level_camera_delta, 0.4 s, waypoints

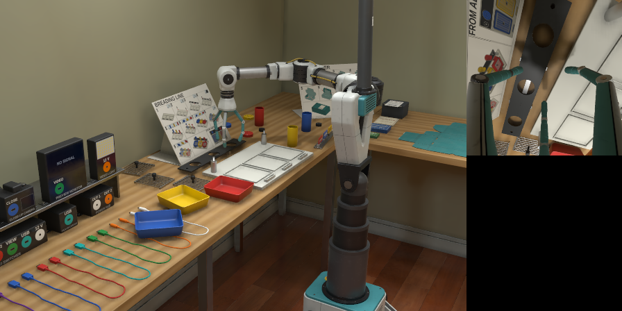R -24 870 2483, 1 100 -1, 76 -1 -65, 103, tips 0 -59 199, 49 29 200, -50 29 200. Base. Camera 1794, 0 35 93, 100 0 0

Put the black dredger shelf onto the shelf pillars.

R449515467500482501503t500499500i501501500m499501500 B500500500
